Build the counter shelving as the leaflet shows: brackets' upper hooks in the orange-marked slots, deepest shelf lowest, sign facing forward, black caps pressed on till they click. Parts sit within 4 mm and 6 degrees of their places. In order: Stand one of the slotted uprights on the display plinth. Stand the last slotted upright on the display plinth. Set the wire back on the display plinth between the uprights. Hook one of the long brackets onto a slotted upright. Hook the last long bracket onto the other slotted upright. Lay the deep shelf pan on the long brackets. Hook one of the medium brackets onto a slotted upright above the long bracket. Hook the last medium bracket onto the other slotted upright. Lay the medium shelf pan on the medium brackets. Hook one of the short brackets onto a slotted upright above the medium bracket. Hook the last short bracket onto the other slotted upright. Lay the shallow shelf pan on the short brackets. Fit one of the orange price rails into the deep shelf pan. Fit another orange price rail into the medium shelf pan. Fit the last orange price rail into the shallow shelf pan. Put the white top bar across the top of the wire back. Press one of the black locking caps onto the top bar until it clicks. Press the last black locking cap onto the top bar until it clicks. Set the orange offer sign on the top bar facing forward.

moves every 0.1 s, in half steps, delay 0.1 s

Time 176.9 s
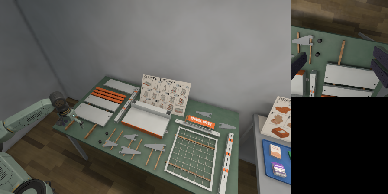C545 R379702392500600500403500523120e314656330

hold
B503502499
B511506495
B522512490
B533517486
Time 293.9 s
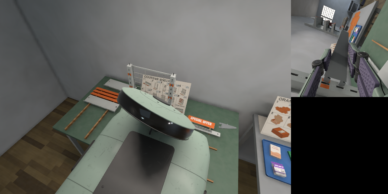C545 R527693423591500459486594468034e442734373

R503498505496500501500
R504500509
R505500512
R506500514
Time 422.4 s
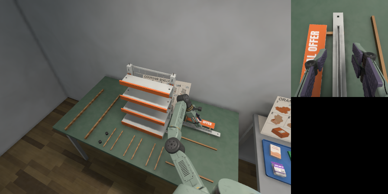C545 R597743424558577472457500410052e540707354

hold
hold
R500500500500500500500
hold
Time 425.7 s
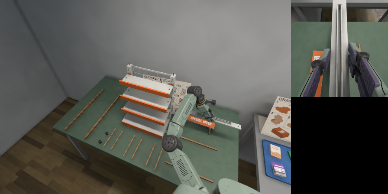C545 R612704408558577474459500409035e534695354

R544388454e515438506
R547386453e523440507
R547386453501502498500e529438506
R544390454e529436502
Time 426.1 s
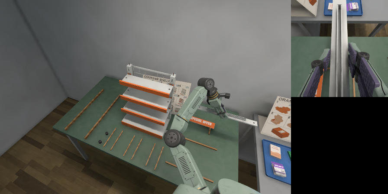C545 R622681398558577474459500409035e538681355

R546388455
R544390454
R547388453
R544390454
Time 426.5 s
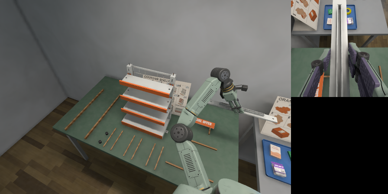C545 R631658388558577474458500409035e546667354

R544390454
R544394456
R538404461
R532420467
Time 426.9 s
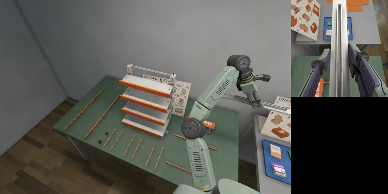C545 R640635379558577474458500409035e558651350

R525438476
R518456482
R509478490
R503492497
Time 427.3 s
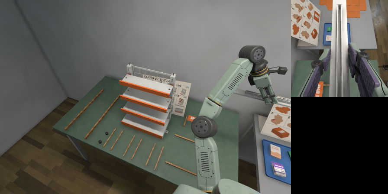C545 R644626375558577474458501409035e564644347

hold
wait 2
B500501500
B500504500
B501507500
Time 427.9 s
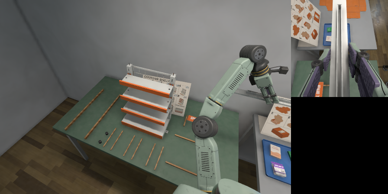C545 R644626375558577474458501409035e564644347

B501510500
B501513500
B502516500
B502518500
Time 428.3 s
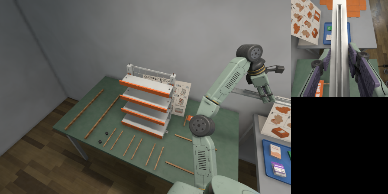C545 R640626377558577474458501409035e559644350

B502521500
B502523500
B503526500
B503528500
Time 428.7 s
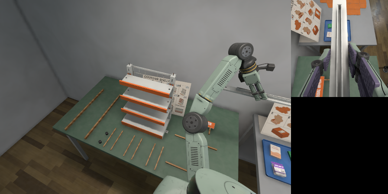C545 R632626382558577474458501409035e551644355

R500498500 B503531500
B503533500
B503535500
B504537500
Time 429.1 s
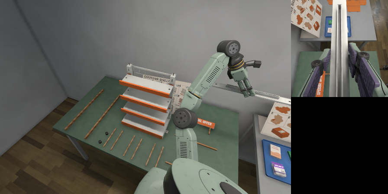C545 R621626389558577474458501409035e539644361

B504539500
B504540500
B504542500
B505544500
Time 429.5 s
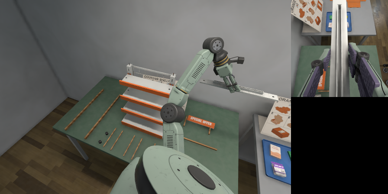C545 R607626397558577474458501409035e525644370

B505544500
B504544500
B504545500
B504546500
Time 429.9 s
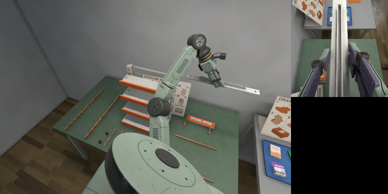C545 R590626407558577474458501409035e508644380

B505547500
B505547500
B505548500
B505547500
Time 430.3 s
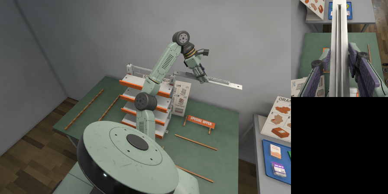C545 R573626417558577474458501409035e491644390

B505547500
B504545500
B504545500
B504546500
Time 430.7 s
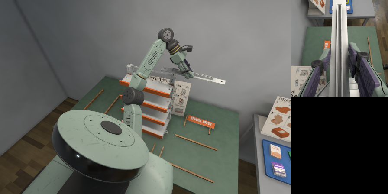C545 R556626427558577474458501409035e474644400

B505545500
B505543500
B504542500
B504540500
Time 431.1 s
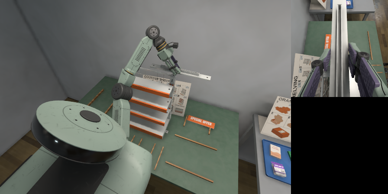C545 R540626437558577474458501409035e458644410

B504539500
B504537500
B503535500
B503533500
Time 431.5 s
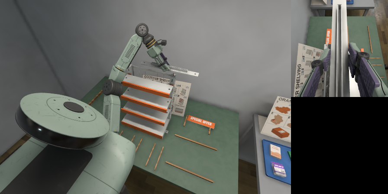C545 R526626446558577474458501409035e445644418

B503530500
B503528500
B503527500
B502524500
